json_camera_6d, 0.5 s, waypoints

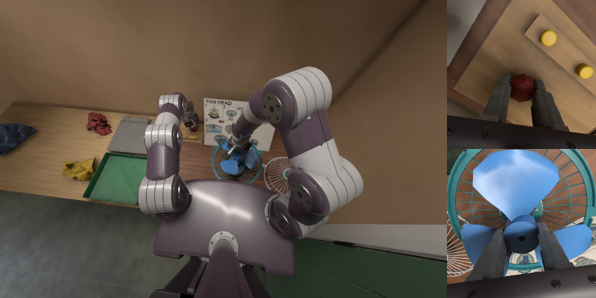R 69 29 727, 1 46 89, -87 -44 23, 44. L -202 -136 1021, 0 45 89, -93 33 -16, 31. Base. Camera 870, 0 -45 -89
{"right": {"position": [0.069, 0.029, 0.727], "rotation": [-0.497, 0.774, -0.393, -0.868, -0.440, 0.231], "gripper": 0.044}, "left": {"position": [-0.202, -0.136, 1.021], "rotation": [0.367, 0.829, -0.423, -0.930, 0.328, -0.163], "gripper": 0.031}, "base": [0.000, 0.000, 0.000]}

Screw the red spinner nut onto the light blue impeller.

{"right": {"position": [0.070, 0.029, 0.728], "rotation": [-0.497, 0.774, -0.392, -0.868, -0.440, 0.231], "gripper": 0.034}, "left": {"position": [-0.201, -0.137, 1.019], "rotation": [0.366, 0.829, -0.423, -0.930, 0.328, -0.163], "gripper": 0.000}, "base": [0.000, 0.000, 0.000]}
